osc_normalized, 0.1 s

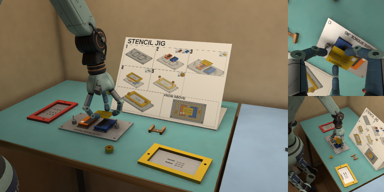R 360 145 54, 10 -10 -99, -70 70 -14, 49, tips 0 -32 135, 29 15 133, -29 15 133. Base. Camera 187 -675 457, 33 87 -38, 93 -36 -2

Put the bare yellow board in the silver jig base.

[-0.031, 0.018, -0.029, 0.000, 0.000, 0.000, 0.52, 0.000, 0.000, 0.000, 0.000, 0.000, 0.000, 0.000, 0.000, 0.000, 0.000, 0.000, 0.000]
